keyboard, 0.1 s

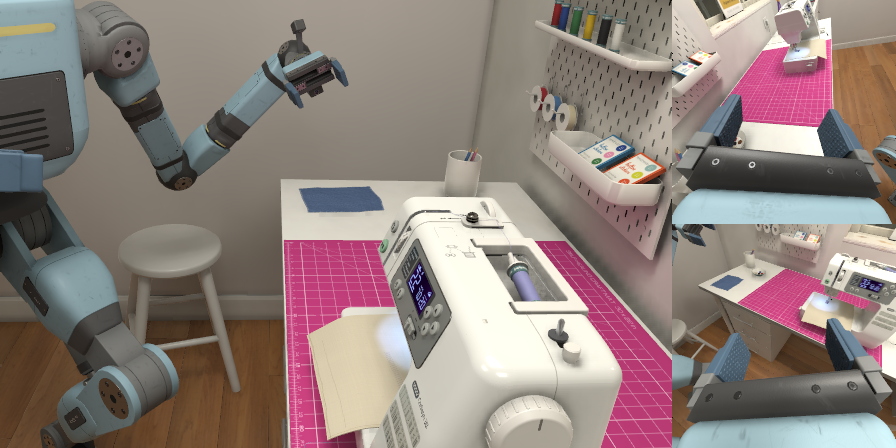R -334 268 648, 82 21 54, 58 -26 -77, 94. L -17 320 1295, 36 15 -92, -87 41 -27, 94. Camera 1334, 2 44 90, 100 -5 0

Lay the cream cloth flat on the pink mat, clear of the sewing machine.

L> d1 f3 s10 i1 l1 x3
